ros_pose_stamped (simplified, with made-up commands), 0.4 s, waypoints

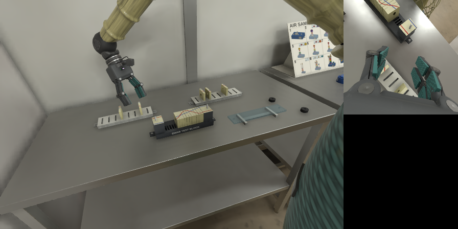R 775 -93 125, -48 2 -88, 2 100 1, 66. Base. Camera 232 259 457, 57 -59 -57, -76 -64 -10
pose: {position: {x: 0.7746, y: -0.0931, z: 0.1253}, orientation: {x: -0.006, y: -0.969, z: -0.009, w: 0.247}}
gripper: {position: 0.0662}
base: {forward: 0.0000, left: 0.0000, turn_left: 0.000}

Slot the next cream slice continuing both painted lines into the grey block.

pose: {position: {x: 0.8357, y: -0.0778, z: 0.1192}, orientation: {x: 0.364, y: -0.899, z: 0.086, w: 0.227}}
